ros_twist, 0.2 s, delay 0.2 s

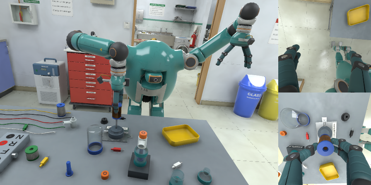R 551 -192 148, 1 0 -100, -100 3 -1, 30, tips 0 -24 144, 12 24 146, -12 24 146. L 377 356 337, 0 0 -100, 0 -100 0, 126, tips 0 75 145, 12 -74 147, -12 -74 147. Base. Camera 1200 -143 500, -92 5 -39, 2 100 8

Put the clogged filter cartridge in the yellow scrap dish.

right_twist: {linear: {x: 0.004, y: 0.119, z: 0.015}, angular: {x: -0.02, y: 0.00, z: -0.09}}
right_gripper: {position: 0.015}
right_thumb: {thumb_x: 0.000, thumb_y: 0.000, thumb_z: 0.000}
right_index: {index_x: 0.000, index_y: 0.000, index_z: 0.000}
right_middle: {middle_x: 0.000, middle_y: 0.000, middle_z: 0.000}
left_twist: {linear: {x: 0.000, y: 0.000, z: 0.000}, angular: {x: 0.00, y: 0.00, z: 0.00}}
left_gripper: {position: 0.126}
left_thumb: {thumb_x: 0.000, thumb_y: 0.000, thumb_z: 0.000}
left_index: {index_x: 0.000, index_y: 0.000, index_z: 0.000}
left_middle: {middle_x: 0.000, middle_y: 0.000, middle_z: 0.000}
cmd_vel: {linear: {x: 0.000, y: 0.000}, angular: {z: 0.00}}
